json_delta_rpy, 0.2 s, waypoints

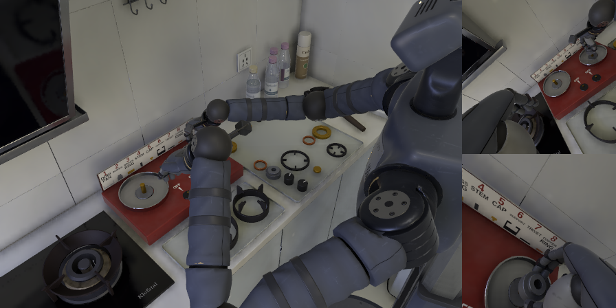R 687 -229 118, 1 2 -100, 90 -43 1, 36, tips 15 21 124, 24 73 125, 6 71 125, -10 43 56, -22 42 51. L 494 150 365, 0 0 -100, -91 41 0, 96, tips 15 12 123, 21 -106 124, 4 -106 125, -13 -107 122, -28 -104 102. Base. Camera 158 682 1026, 30 -68 -67, -93 -38 -3

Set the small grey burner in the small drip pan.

{"right": {"position": {"x": 0.2, "y": 0.0, "z": -5.2}, "grip": 0.22, "thumb": {"thumb_x": 0.9, "thumb_y": 19.8, "thumb_z": -5.0}, "index": {"index_x": -1.2, "index_y": -9.7, "index_z": -1.9}, "middle": {"middle_x": -0.2, "middle_y": -9.7, "middle_z": -2.9}, "ring": {"ring_x": -0.2, "ring_y": 0.3, "ring_z": -0.2}, "little": {"little_x": 0.4, "little_y": 0.0, "little_z": 0.1}}, "left": {"position": {"x": -0.2, "y": -0.1, "z": 0.1}}}
